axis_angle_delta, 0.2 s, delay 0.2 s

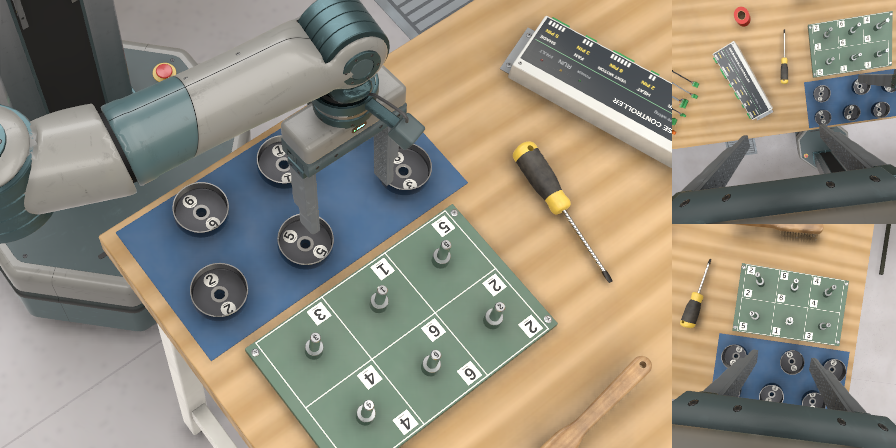R 625 53 158, 16 -1 -99, 0 -100 1, 95. L 541 354 320, 0 0 -100, 0 -100 0, 128. Camera 1002 -338 1242, -30 30 -91, 61 79 6

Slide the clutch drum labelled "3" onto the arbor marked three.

right position: -2.8 10.2 -4.5; rotation: 0.12 -0.99 -0.06 3.7
left position: 0.0 0.0 0.0; rotation: 0.36 -0.93 -0.07 0.1
